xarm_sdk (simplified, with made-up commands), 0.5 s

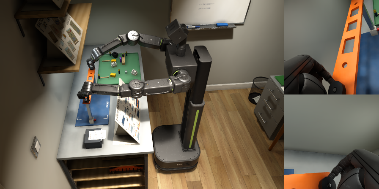R 714 -200 254, 0 -1 -100, 71 -71 1, 16, tips 10 19 104, 13 59 106, 6 37 55, -8 34 50, -17 33 45. L 725 159 254, 0 0 -100, -66 75 0, 17, tips 15 -19 104, 13 -59 106, 5 -37 55, -8 -34 50, -18 -33 45. Base. Camera 412 1325 1386, -5 -72 -69, -100 8 -2
right.set_servo_cartesian([714.1, -200.4, 253.5, 179.7, 0.1, 45.2])
right.set_gripper_position(173)
right.move_thumb(10.3, 18.6, 104.2)
right.move_index(12.5, 58.7, 105.7)
right.move_middle(5.6, 36.6, 55.3)
right.move_ring(-8.2, 33.6, 49.9)
right.move_little(-17.2, 33.4, 45.0)
left.set_servo_cartesian([724.8, 159.3, 253.7, 180.0, -0.1, -138.9])
left.set_gripper_position(177)
left.move_thumb(14.7, -18.6, 104.4)
left.move_index(12.7, -59.4, 105.5)
left.move_middle(5.4, -36.7, 54.6)
left.move_ring(-8.2, -33.5, 49.7)
left.move_little(-18.2, -32.8, 44.7)
base.move(0.0, 0.0, 0.0)

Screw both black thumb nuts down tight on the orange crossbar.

right.set_servo_cartesian([713.5, -199.0, 252.8, 180.2, 0.6, 82.5])
right.set_gripper_position(248)
right.move_thumb(11.7, 14.2, 104.2)
right.move_index(12.5, 64.4, 104.7)
right.move_middle(5.6, 36.7, 60.3)
right.move_ring(-8.2, 33.6, 52.0)
right.move_little(-17.2, 33.4, 48.0)
left.set_servo_cartesian([721.9, 159.1, 253.1, 179.4, 0.0, -101.6])
left.set_gripper_position(244)
left.move_thumb(13.1, -14.1, 104.4)
left.move_index(12.6, -63.7, 105.5)
left.move_middle(5.4, -36.7, 59.7)
left.move_ring(-8.2, -33.5, 52.3)
left.move_little(-18.2, -32.7, 47.8)
base.move(-0.1, -0.1, 0.0)
